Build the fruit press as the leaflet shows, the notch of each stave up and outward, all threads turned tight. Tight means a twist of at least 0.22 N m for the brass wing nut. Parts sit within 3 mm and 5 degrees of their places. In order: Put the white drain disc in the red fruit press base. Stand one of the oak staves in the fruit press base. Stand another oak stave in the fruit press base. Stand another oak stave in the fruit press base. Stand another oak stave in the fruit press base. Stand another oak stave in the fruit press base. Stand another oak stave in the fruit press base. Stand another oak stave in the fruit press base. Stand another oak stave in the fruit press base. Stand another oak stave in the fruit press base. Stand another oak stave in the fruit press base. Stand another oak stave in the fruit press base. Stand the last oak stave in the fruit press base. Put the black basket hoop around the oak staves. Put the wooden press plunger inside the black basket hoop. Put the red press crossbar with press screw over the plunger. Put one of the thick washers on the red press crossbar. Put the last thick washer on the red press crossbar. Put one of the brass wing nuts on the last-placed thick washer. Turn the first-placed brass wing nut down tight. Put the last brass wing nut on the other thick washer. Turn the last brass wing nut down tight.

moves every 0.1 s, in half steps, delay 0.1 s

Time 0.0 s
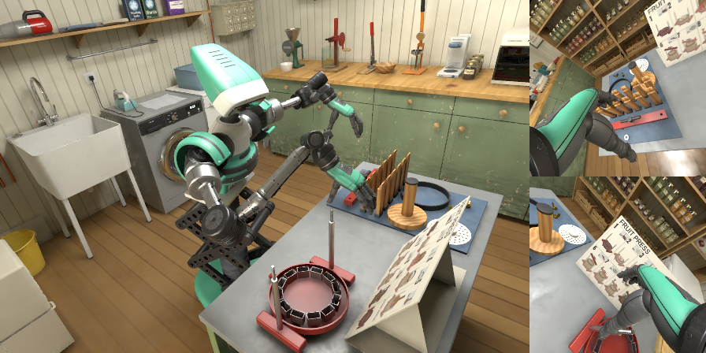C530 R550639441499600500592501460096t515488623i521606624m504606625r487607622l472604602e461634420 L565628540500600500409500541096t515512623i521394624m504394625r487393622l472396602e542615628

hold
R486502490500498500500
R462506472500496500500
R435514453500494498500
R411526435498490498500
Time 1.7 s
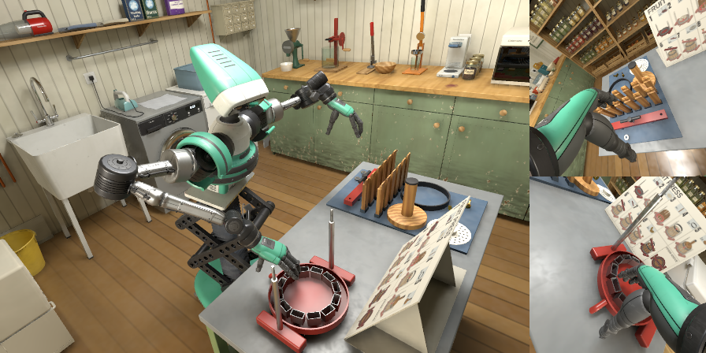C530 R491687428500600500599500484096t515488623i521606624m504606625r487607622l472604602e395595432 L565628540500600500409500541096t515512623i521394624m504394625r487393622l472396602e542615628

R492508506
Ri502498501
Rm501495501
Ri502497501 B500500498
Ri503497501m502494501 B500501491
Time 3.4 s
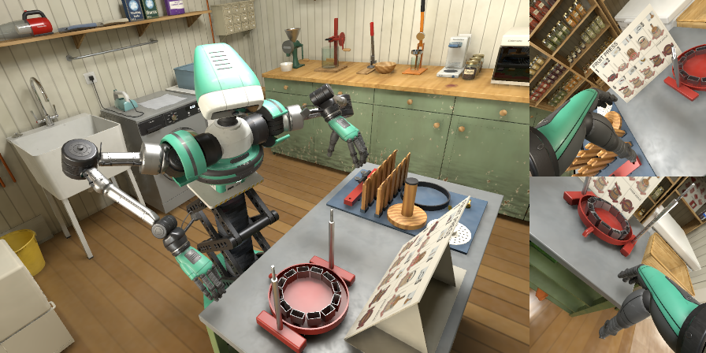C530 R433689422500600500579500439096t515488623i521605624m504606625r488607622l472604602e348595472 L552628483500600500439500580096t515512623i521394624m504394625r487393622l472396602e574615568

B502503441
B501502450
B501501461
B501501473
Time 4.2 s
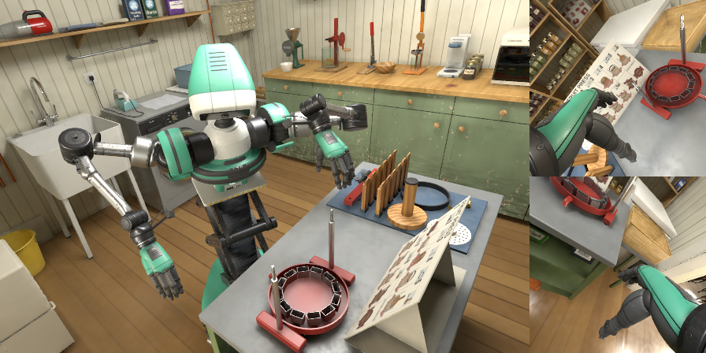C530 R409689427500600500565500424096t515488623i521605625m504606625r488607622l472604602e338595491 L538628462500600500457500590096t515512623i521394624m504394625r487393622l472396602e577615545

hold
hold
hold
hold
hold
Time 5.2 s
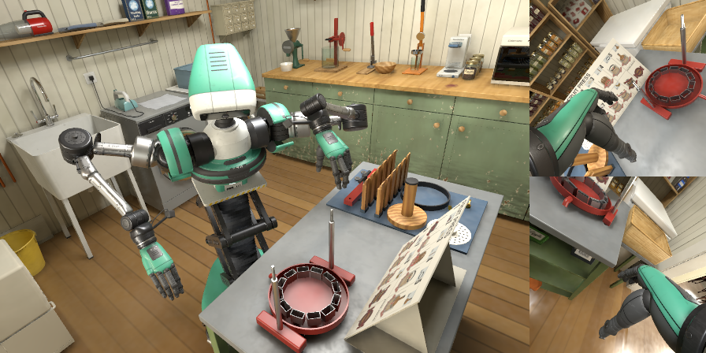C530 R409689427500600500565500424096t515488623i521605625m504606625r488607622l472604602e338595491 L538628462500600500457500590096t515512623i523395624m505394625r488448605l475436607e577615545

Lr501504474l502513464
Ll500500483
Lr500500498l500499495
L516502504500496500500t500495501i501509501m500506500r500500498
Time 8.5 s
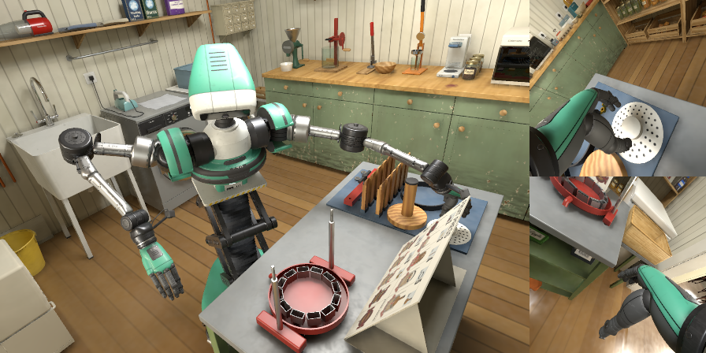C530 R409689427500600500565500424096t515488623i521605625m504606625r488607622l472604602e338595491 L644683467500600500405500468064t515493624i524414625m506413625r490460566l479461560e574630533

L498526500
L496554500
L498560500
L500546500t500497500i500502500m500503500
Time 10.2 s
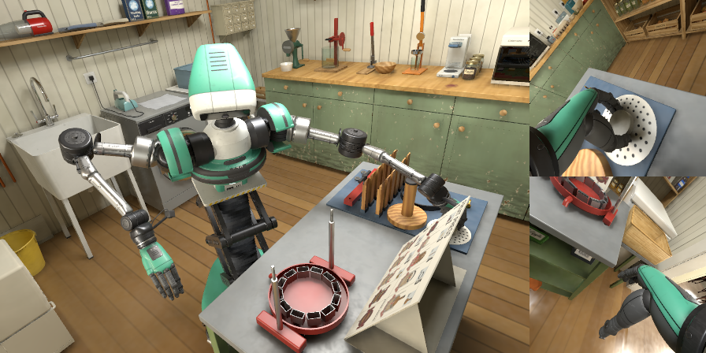C530 R409689427500600500565500424096t515488623i521605625m504606625r488607622l472604602e338595491 L643695467500600500405500468045t515485624i524425625m507424625r490460564l479461557e573635531

L498446500500504500500r500500497
L496412500500520500500r500500497l500500498
L494386502500542500500i499509498m500510497r500500497l500500498e523454558
L488370502500560500500
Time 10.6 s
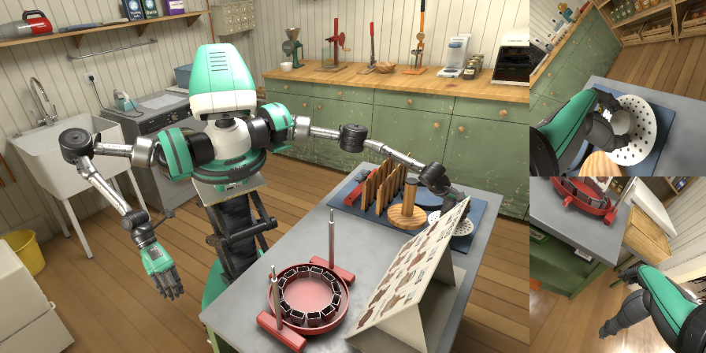C530 R409689427500600500565500424096t515488623i521605625m504606625r488607622l472604602e338595491 L643682467500600500402500478045t515485624i524426626m506425626r490460561l479460555e575631535

L478370504500572502500r500499497l500499498
L462374502500580502500
L444384503500582500500
L424408503498580500500r500499499l500499498
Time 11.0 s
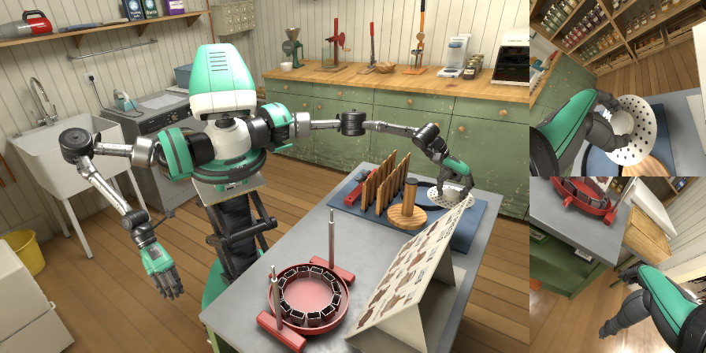C530 R409689427500600500565500424096t515488623i521605625m504606625r488607622l472604602e338595491 L635652468500600501408500538045t515485624i524426625m506425625r490459557l479459553e578621554

L406436503498578502500
L390464491500576502500
L378480475500576502500r499499499
L379490451500570502500
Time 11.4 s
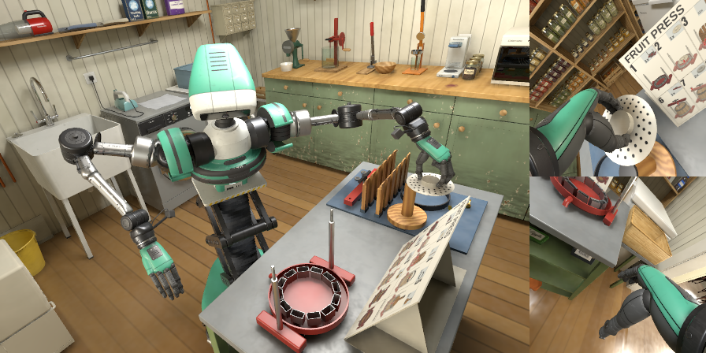C530 R409689427500600500565500424096t515488623i521605625m504606625r488607622l472604602e338595491 L613643466501600500443500582045t515485624i524426625m506425625r490458557l478459551e577620564

L387494431500558502500e504498468
L395494415500536502500
L401492407
L409494401500502502500
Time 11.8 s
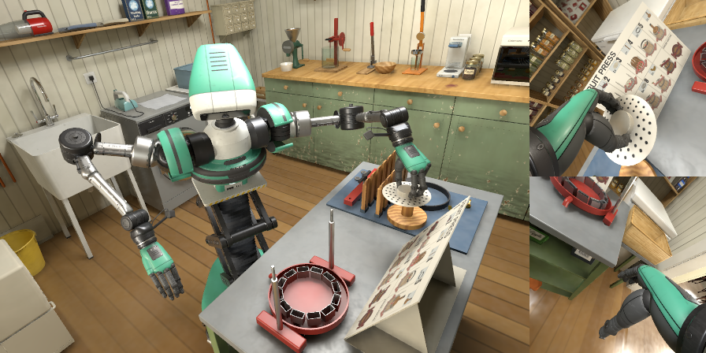C530 R409689427500600500565500424096t515488623i521605625m504606625r488607622l472604602e338595491 L590642450501600501468500595045t515485624i524426625m506425625r490458556l478459551e578620553

L415494397
L419496395e481492396
L419498395e473490398
L417498397e465490400
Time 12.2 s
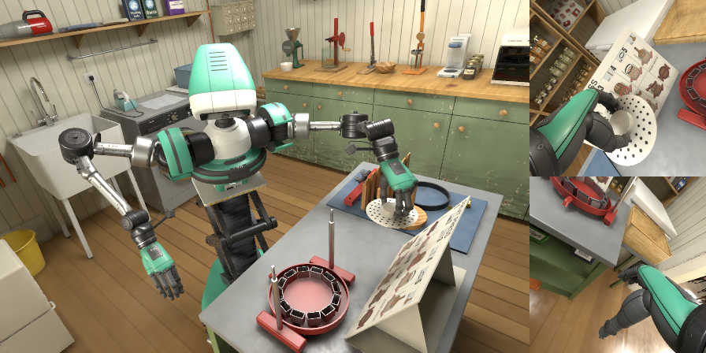C530 R409689427500600500565500424096t515488623i521605625m504606625r488607622l472604602e338595490 L574641430500600501468499595045t515485624i524426625m506425625r490458556l478459551e576620536

L413504401e457494403
L407508407e451494409
L401518417e447498417
L393530433e451504435
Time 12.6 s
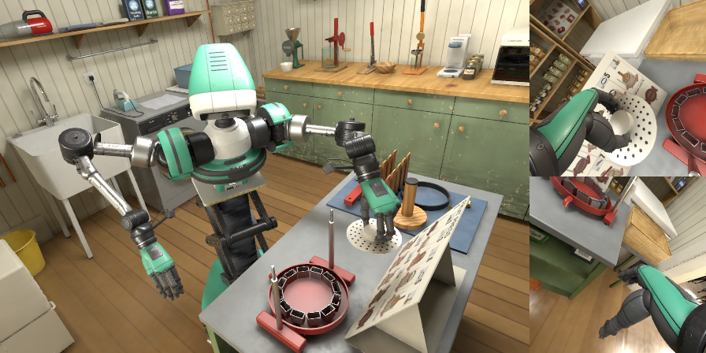C530 R409689427500600500565500424096t515488623i521605625m504606625r488607622l472604602e338595490 L555643410500600501468499595045t515485624i524426625m506425625r490458556l478459551e567618515

L389540453
L390554481
L392564505
L398578519
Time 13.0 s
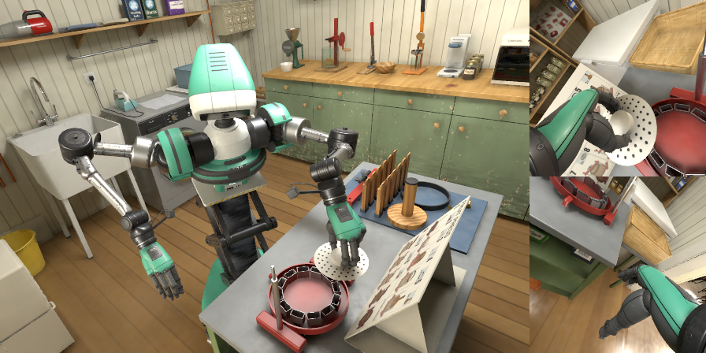C530 R409689427500600500565500424096t515488623i521605625m504606625r488607622l472604602e338595491 L528655403500600500468500595045t515485624i524426625m506425625r490458556l478459551e557622502

L408588521e486534490
L434592517500500500500
L460586510
L482564506
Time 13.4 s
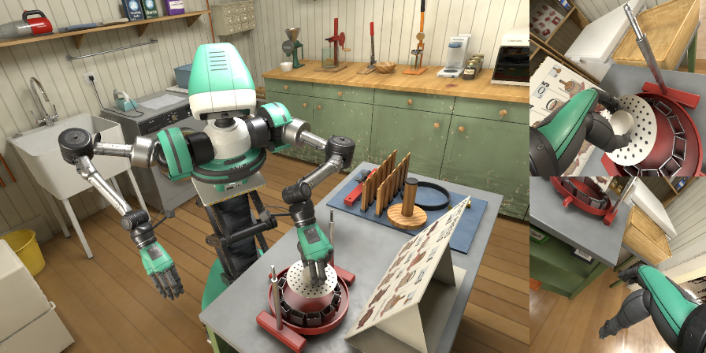C530 R409689427500600500565500424096t515488623i521605625m504606625r488607622l472604602e338595490 L513674406500600500468500595045t515485624i524426625m506425625r490458556l478459551e554630501

L496536502
L500516500
L500508500
hold
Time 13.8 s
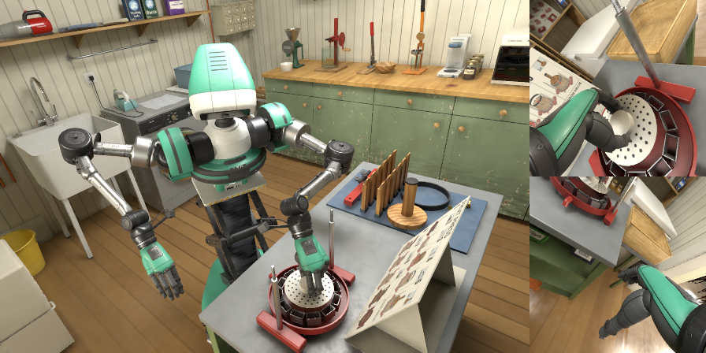C530 R409689427500600500565500424096t515488623i521605625m504606625r488607622l472604602e338595490 L513680406500600500468500595045t515485624i524426625m506425625r490458556l478459551e553633501

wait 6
L500496502
hold
hold
hold
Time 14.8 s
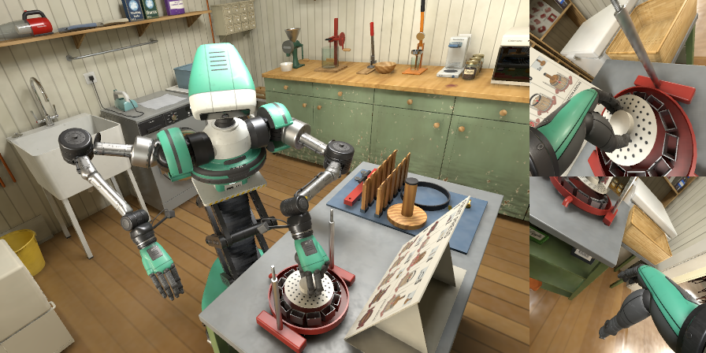C530 R409689427500600500565500424096t515488623i521605625m504606625r488607622l472604602e338595490 L513680406499600500468500595045t515485624i524426625m506425625r490458556l478459551e554633501

L496512508500500496500
L494530514500500494500
L494540512
L498540504e498512500
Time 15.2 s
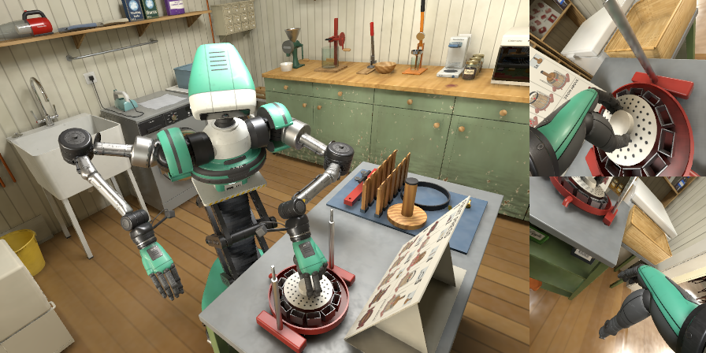C530 R409689427500600500565500424096t515488623i521605625m504606625r488607622l472604602e338595490 L512684408502600500468501595045t515485624i524426625m506425625r490458556l478459551e554635502

L500534500e498508500
L500526500t500486498i499506499m500507498r500499500
L500512500t500495500i500502500m500502500
Lt500501500i500499500m500499500r500501500
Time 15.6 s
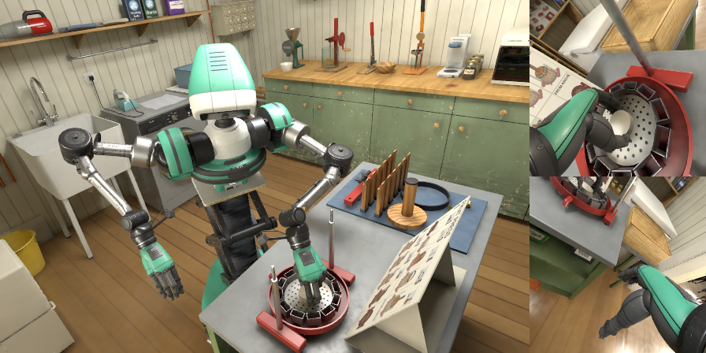C530 R409689427500600500565500424096t515488623i521605625m504606625r488607622l472604602e338595491 L512691408502600500468500595045t515485624i524426625m506425625r490457556l478459551e553637502

Lt500501500i500499500m500499500r500501500
Lt500501500i500498500m500498500
Lt500502500i500498500m500498500
Lt500505500i500493500m500494500r500500501l500501501
Lt500507500i500490500m500491500r500502503l501503503
Lt500504500i500492500r500501506l501502505
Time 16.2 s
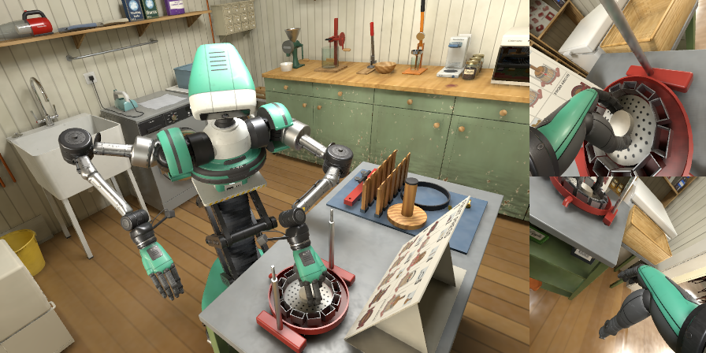C530 R409689427500600500565500424096t515488623i521605625m504606625r488607622l472604602e338595490 L512691408502600500468501595059t515492625i524418626m506417626r490459558l478460552e553637502

hold
Lr500500503l500500502
Lr500500502l500499503
L500494502r500500502
L500474502r500500502
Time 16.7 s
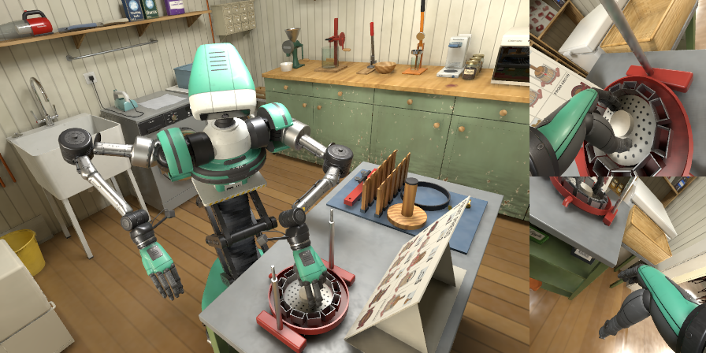C530 R409689427500600500565500424096t515488623i521605625m504606625r488607622l472604602e338595490 L512691408502600500468501595065t515493625i524414625m506414626r490460563l478461557e553637502

L500452504r500500502l500500501
L500450518500508500500r500500502
L498460538502518500500l500501501
L501458566504532502500
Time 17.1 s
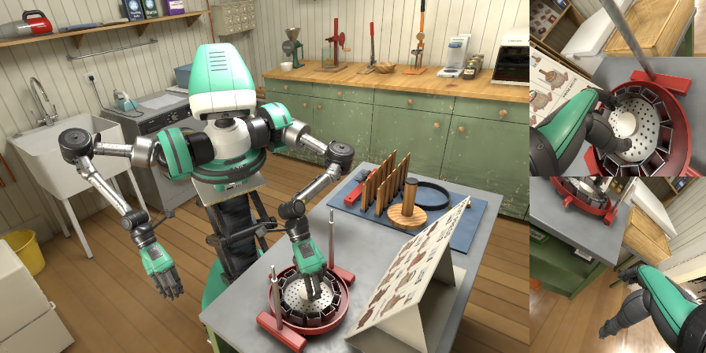C530 R409689427500600500565500424096t515488623i521605625m504606625r488607622l472604602e338595490 L512683411502600500472501596065t515493625i524414625m506414626r490460566l478460559e557634505

L501452592506546502500l501500501e563474569
L501448608508558502500e563470581
L499450614512566502500e555472585
L503454616514572500500
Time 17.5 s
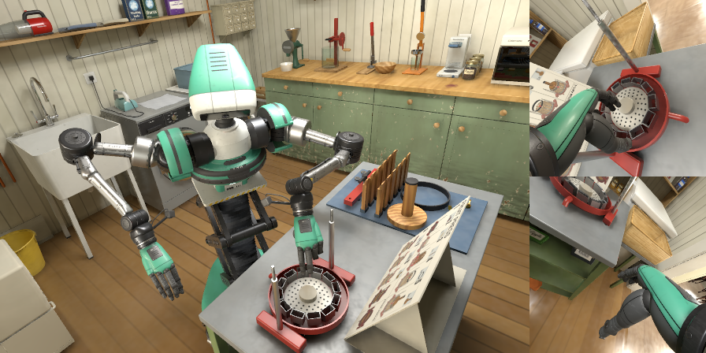C530 R409689427500600500565500424096t515488623i521605625m504606625r488607622l472604602e338595491 L512672431502600503507497600065t515493625i524414625m506414626r490460566l479461560e570629521

L509464618514576498500
L517474620512582498500
L523484622510584498500
L531488622506586500500
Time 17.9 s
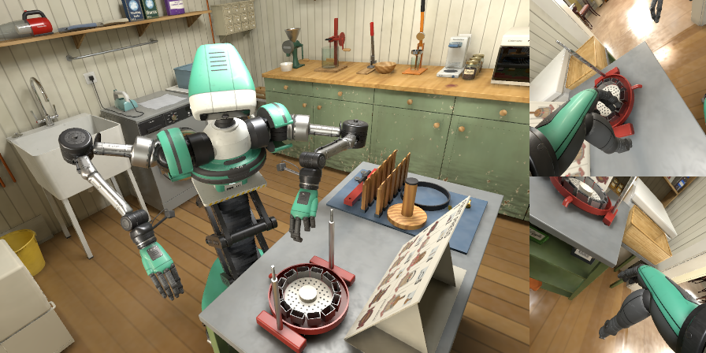C530 R409689427500600500565500424096t515488623i521605625m504606625r488607622l472604602e338595491 L514666453508599508553489584065t515493625i524414625m506414626r490460566l479461560e575626535

L537488622504586500500
L541486620502586504500
L545484619502586506500
L549484619502584508500
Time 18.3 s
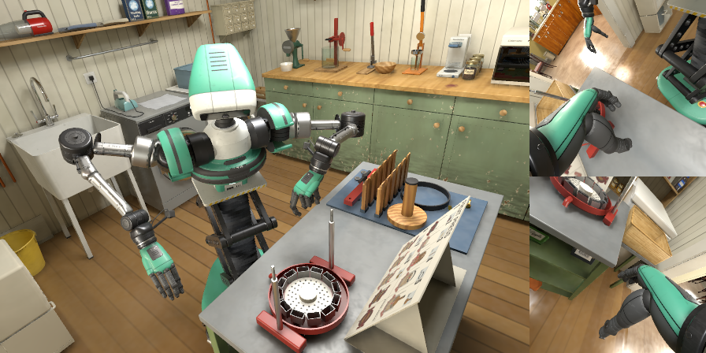C530 R409689427500600500565500424096t515488623i521605625m504606625r488607622l472604602e338595491 L522664479513599503592487537065t515493625i524414625m506414626r490460566l479461560e578625556

L551484617502580510500
L551484615504576512500
L551484615506572512500
L551486615506566510500
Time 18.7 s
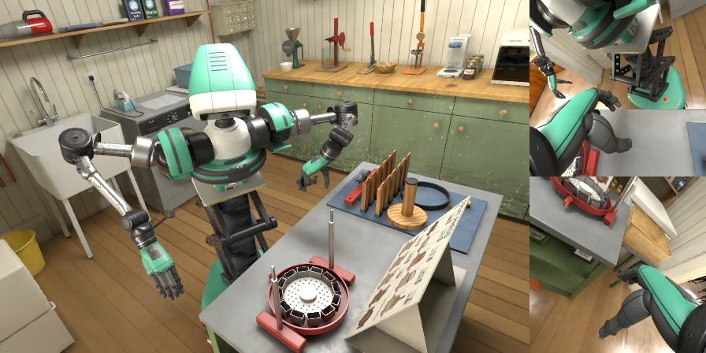C530 R409689427500600500565500424096t515488623i521605625m504606625r488607622l472604602e338595491 L534660506505600497596494473065t515493625i524414625m506414626r490460566l479461560e574619579

L549488611506560508500
L541490598506546504500e469486562
L533494576506530502500
L519498542504516500500
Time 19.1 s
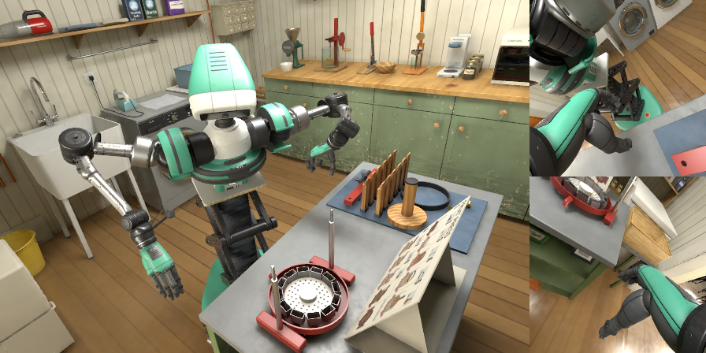C530 R409689427500600500565500424096t515488623i521605625m504606625r488607622l472604602e338595491 L543657526500600499580499441065t515493625i524414625m506414626r490460566l479461560e569616590

L508500514
hold
hold
hold
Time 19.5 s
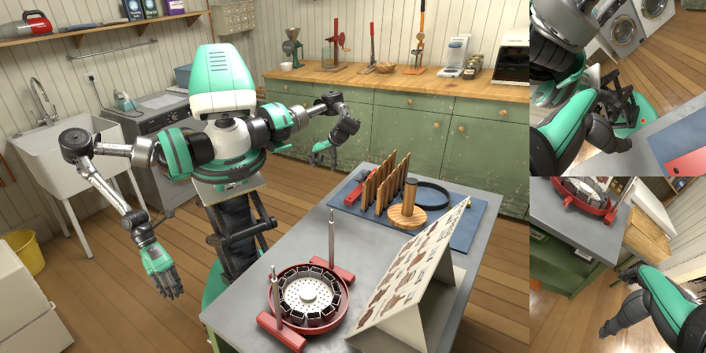C530 R409689427500600500565500424096t515488623i521605625m504606625r488607622l472604602e338595490 L545657531500600500576500435065t515493625i524414625m506414626r490460566l479461560e566615594

hold
R500494500 L500494502e498488504
R500480500e504468496 L500482502498500500500e496470504
R500462500498500500500e506444494 L500464502e498450506
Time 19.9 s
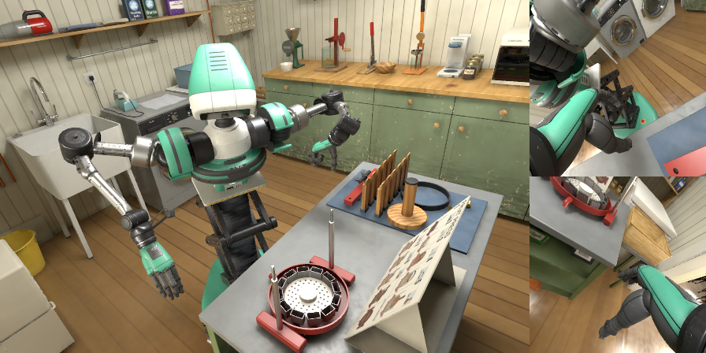C530 R409688427500600500565500424096t515488623i521605625m504606625r488607622l472604602e338595491 L545656532500600500576500435065t515493625i524414625m506414626r490460566l479461560e566614594

R500448502e506434494 L500450502e498440502
R498444502e504438496 L500446502e500442500
R498450500e502444496 L500450500e502446500
R500458498e498456494 L500458498e502450498
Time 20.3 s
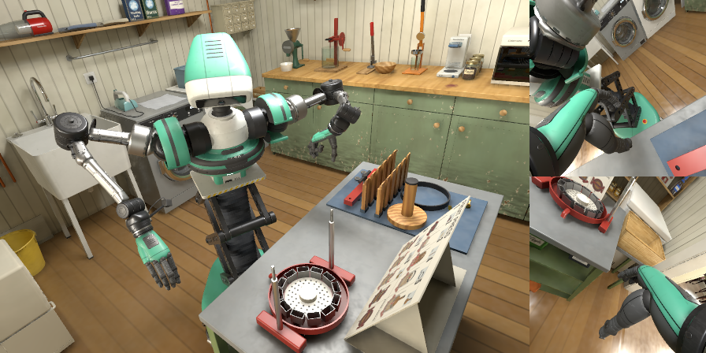C530 R409677427500600499565499424096t515488623i521605625m504606625r488607622l472604602e339582490 L545646532500600499576500435065t515493625i524414625m506414626r490460566l479461560e566603595

R502462500e498460494 L500462498e502454498
R500464500e498460494 L500464498e502456498
R500474500e496470490 L500472498e502456498
R500490500502500500500e498484488 L500488500502500500500e502470498
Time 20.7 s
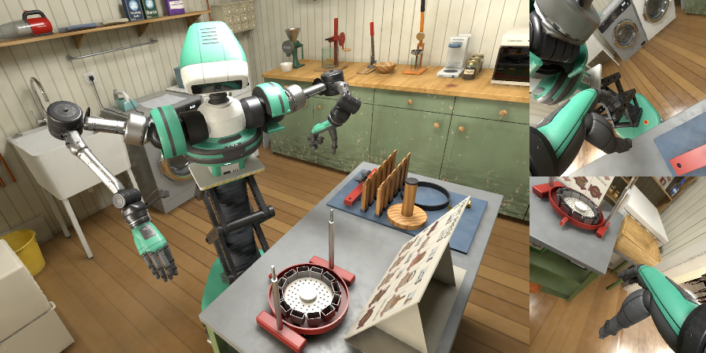C530 R409669427500600499565500424096t515488623i521605625m504606625r488607622l472604602e339572489 L545637531500600499576500435065t515493625i524414625m506414626r490460566l479461560e566593594

hold
hold
L502498498
hold
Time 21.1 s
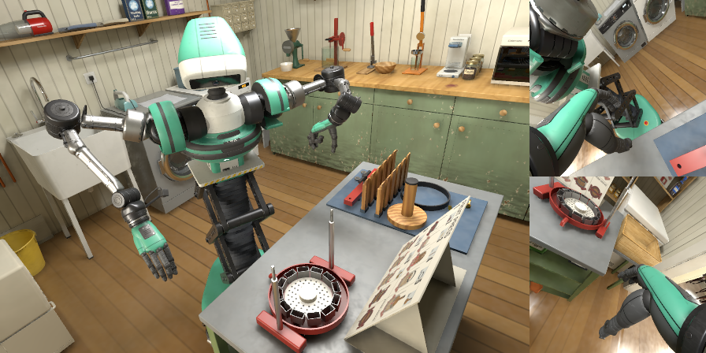C530 R409668427500600501565501424096t515488623i521605625m504606625r488607622l472604602e339570487 L545637531500600501576501435065t515493625i524414625m506414626r490460566l479461560e567589594

L504500498498500500500t500498500i500502500m500503500
L524514482492500506500t500492500i500508500m500509500
L550532461484500514500t500489500i500512500m500512500
L581550451472500522500t500489500i500512500m500512500
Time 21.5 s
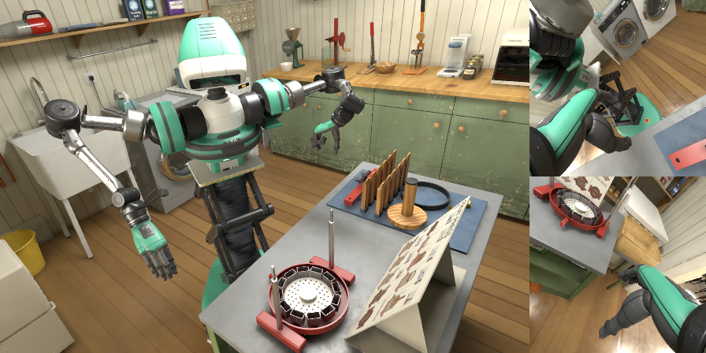C530 R409668427500600500565500424096t515488623i521605625m504606625r488607622l472604602e339570487 L549639529496600497576500435055t515489625i524419626m506419626r490460566l479461560e567590593

L603560451462500528500t500490500i500512500m500512500
L615554449458500531500t500490500i500506500m500506500
L613540445462500528500t500499500
L593524447474500518500t500496499i499504499m500504499r500500499l500500499
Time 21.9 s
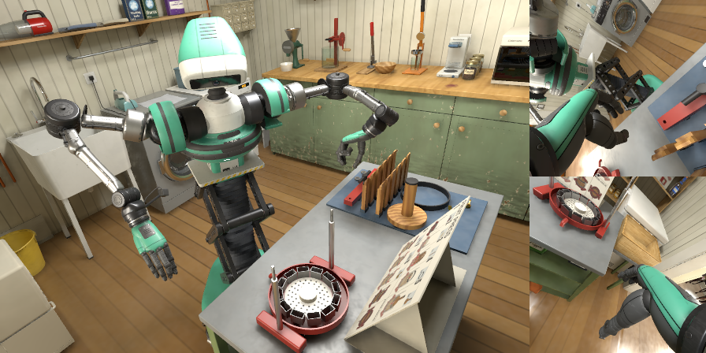C530 R409668427500600500565500424096t515488623i521605625m504606625r488607622l472604602e339570487 L572651515473591469576501435030t515476625i524431626m506432626r490460566l479461560e571598586

L567516453488500506500t500498500i500502500m500502500r500501500l500501500
L538516472496500500500t500496499m500502499r500501500
L512520490t501491498i500504499m500504498r500500498l500500498
L500512500t500499500i500501500m500501500r500499500l500499500
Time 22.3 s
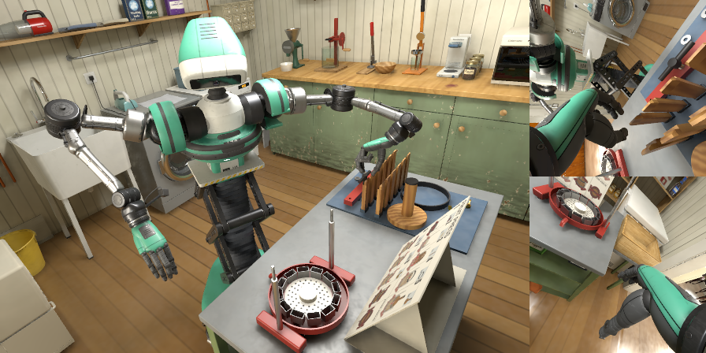C530 R409668427500600500565500424096t515488623i521605625m504606625r488607622l472604602e339570487 L582655508469588464576501435024t515473624i524433625m506434625r490460566l479461560e573605577

Li500499500m500498501
Lt499503501r500500501l500500501
Li500499500
hold
L500500500
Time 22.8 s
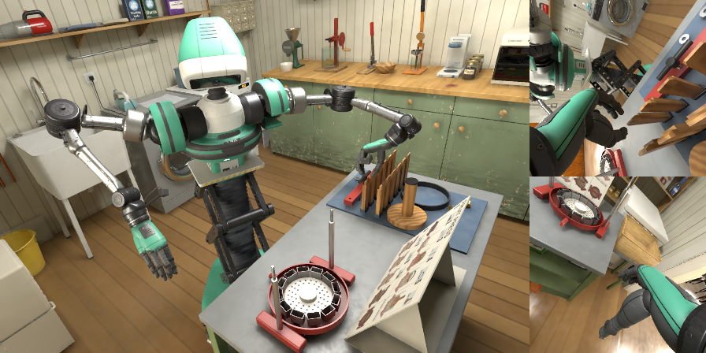C530 R409668427500600500565500424096t515488623i521605625m504606625r488607622l472604602e339570487 L582656508470588464576500435024t515473624i524434625m506433625r490460566l478461559e573605577

hold
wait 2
L498528500
L498554502t500497500i500502500m500503500
L500564502t500495500i500504500m500505500
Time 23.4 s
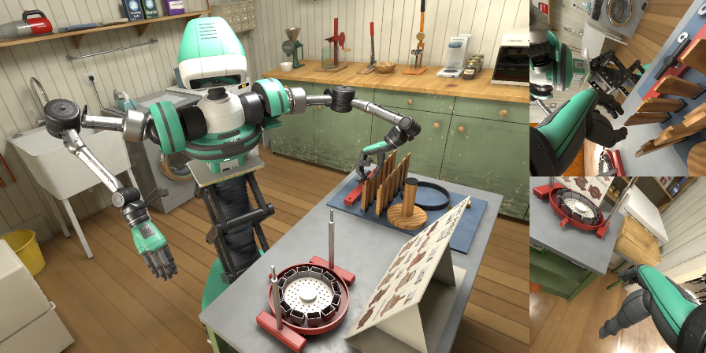C530 R409668427500600500565500424096t515488623i521605625m504606625r488607622l472604602e339570487 L581660508469588464576500435024t515473624i524434625m506433625r490460566l478461559e573606577

L502556502i500504500m500505500
L500534500t500496500i500505500m500505500
Lt500496500i500505500m500505500
Li500505500m500505500
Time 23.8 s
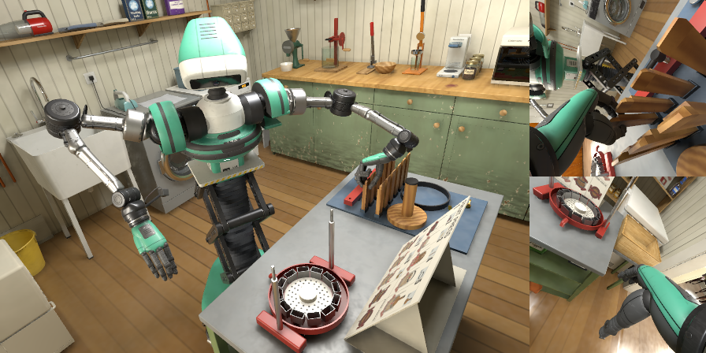C530 R409668427500600500565500424096t515488623i521605625m504606625r488607622l472604602e339570487 L581670508469588464576500435013t515467624i524439625m506440626r490460566l478461559e573609576

Lt500501500i500501500m500501500
Lt500495498i499502499m500502498
L500496500t501489496i499503498m500504497r500500497l501500498
L500474502t501486496i499505498m500506497
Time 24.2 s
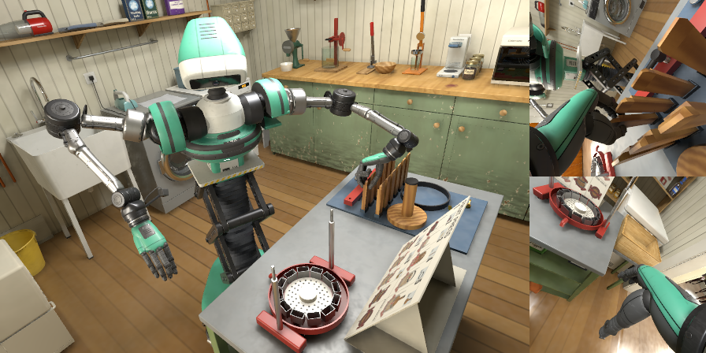C530 R409668427500600500565500424096t515488623i521605625m504606625r488607622l472604602e339570487 L581669508469588464576500435011t515466624i524441625m506441625r490460565l479461559e573609576

L498452498r500500497l501499497
L488452488500498500500t501489497r500500497
L474466472500496500500i499506498r500500497l500500498
L451478447500488500500r500500497l500500498
